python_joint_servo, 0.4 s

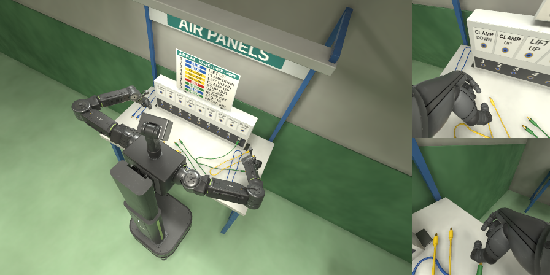R joints 101 73 -125 105 43 -50 136, 547 -402 928, 43 36 -83, 39 -90 -19, 14, tips 14 21 91, 14 58 91, 5 36 63, -8 34 56, -18 33 50. L joints 58 104 -58 126 90 -58 87, 405 373 1051, 10 -61 -78, -64 -64 42, 14, tips 14 -21 90, 14 -58 92, 5 -37 62, -8 -34 55, -18 -33 50. Torso joints 743. Base. Camera -321 -435 2212, 53 25 -81, 56 -82 10
right.servo_j([1.758, 1.280, -2.174, 1.840, 0.758, -0.873, 2.371])
right.gripper.move(0.014)
right.move_thumb(0.014, 0.021, 0.091)
right.move_index(0.014, 0.058, 0.091)
right.move_middle(0.005, 0.036, 0.063)
right.move_ring(-0.008, 0.034, 0.056)
right.move_little(-0.018, 0.033, 0.050)
left.servo_j([1.014, 1.813, -1.017, 2.198, 1.567, -1.016, 1.515])
left.gripper.move(0.014)
left.move_thumb(0.014, -0.021, 0.090)
left.move_index(0.014, -0.058, 0.092)
left.move_middle(0.005, -0.037, 0.062)
left.move_ring(-0.008, -0.034, 0.055)
left.move_little(-0.018, -0.033, 0.050)
torso.move(0.743)
base.move(0.000, 0.000, 0.000)

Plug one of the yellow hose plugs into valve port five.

right.servo_j([1.757, 1.279, -2.174, 1.835, 0.760, -0.870, 2.368])
right.move_index(0.014, 0.058, 0.092)
right.move_middle(0.006, 0.036, 0.062)
left.servo_j([1.015, 1.813, -1.015, 2.202, 1.565, -1.018, 1.520])
left.move_thumb(0.014, -0.020, 0.090)
left.move_middle(0.005, -0.037, 0.061)
left.move_ring(-0.008, -0.034, 0.056)
left.move_little(-0.017, -0.033, 0.050)
base.move(0.018, 0.090, -0.024)
